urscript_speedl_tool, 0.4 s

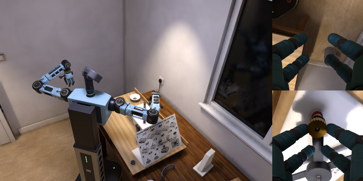R 200 1373 1472, 0 100 0, -47 0 -88, 22, tips 18 -19 131, 19 19 131, -19 13 129, -19 -12 129. L -616 1207 1691, 0 100 0, -70 0 71, 28, tips 19 22 131, 19 -22 131, -19 -21 131, -19 21 131. Base. Camera 1607, 2 60 80, 100 -3 0

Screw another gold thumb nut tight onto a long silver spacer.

speedl(in_tool([0.015, -0.034, 0.001, 0.00, 0.01, 2.02]), a=5) # right
rq_move(241) # right
set_thumb([0.000, 0.020, -0.009]) # right
set_index([0.000, -0.026, -0.014]) # right
set_middle([0.000, -0.024, -0.009]) # right
set_ring([0.000, 0.023, -0.011]) # right
speedl(in_tool([0.000, 0.000, 0.000, 0.00, 0.00, 0.00]), a=5) # left
rq_move(191) # left
set_thumb([0.000, 0.000, 0.000]) # left
set_index([0.000, 0.000, 0.000]) # left
set_middle([0.000, 0.000, 0.000]) # left
set_ring([0.000, 0.000, 0.000]) # left
set_base([0.000, 0.000, 0.000])
